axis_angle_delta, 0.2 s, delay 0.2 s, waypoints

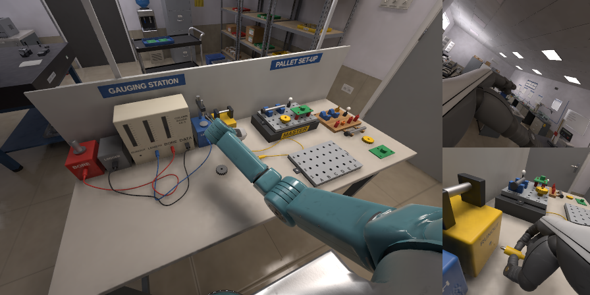R 624 -285 37, 47 -1 -88, -2 -100 0, 2, tips 19 34 106, 18 57 108, 7 45 63. L 142 417 633, 99 12 -4, 10 -92 -37, 96, tips 15 12 123, 21 -106 124, 4 -106 125. Base. Head -22 45. Camera 134 -31 544, 66 -27 -71, -38 -93 0

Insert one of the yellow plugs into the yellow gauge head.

right position: 2.0 -0.1 0.1; rotation: 0.05 0.12 0.99 1.5; gripper: 0.0; thumb: 0.1 1.2 -0.6; index: 0.3 -1.2 -0.7; middle: 0.0 0.1 -0.1
left position: 0.0 0.0 0.0
base: 0.0 0.0 0.0
